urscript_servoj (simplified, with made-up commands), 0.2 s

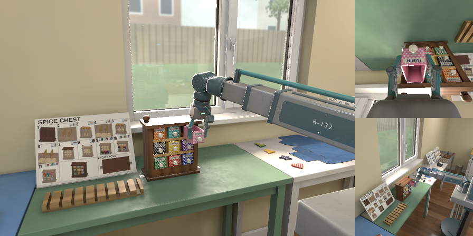R joints -26 101 71 71 -6 -87 -155, 638 264 1022, 26 0 -97, -2 100 0, 53. Torso joints 640. Base. Camera -250 652 1318, 92 -31 -23, -32 -95 0
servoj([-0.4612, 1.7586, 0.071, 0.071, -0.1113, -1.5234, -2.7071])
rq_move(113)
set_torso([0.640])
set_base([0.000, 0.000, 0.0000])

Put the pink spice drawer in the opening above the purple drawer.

servoj([-0.4516, 1.7538, 0.079, 0.079, -0.1099, -1.5157, -2.7159])
rq_move(139)
